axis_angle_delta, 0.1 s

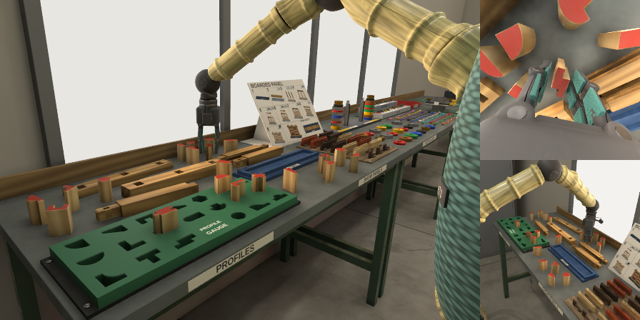R 850 -502 47, 0 0 -100, -93 -36 0, 40. Base. Camera 300 518 354, 37 -88 -29, -92 -39 1

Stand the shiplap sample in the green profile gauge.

position: 0.0 0.0 0.0; gripper: 1.7
base: 0.0 0.0 0.0
